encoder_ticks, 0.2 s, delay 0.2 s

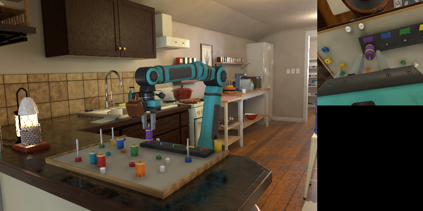R joints -16 -16 109 1 87 -8, 462 137 105, 0 0 -100, -40 92 0, 36. Camera 1010 1173 337, -50 -86 -12, -86 51 -4
1870,1871,3289,2060,3040,1961,36

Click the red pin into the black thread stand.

1882,1912,3218,2060,3070,1949,36
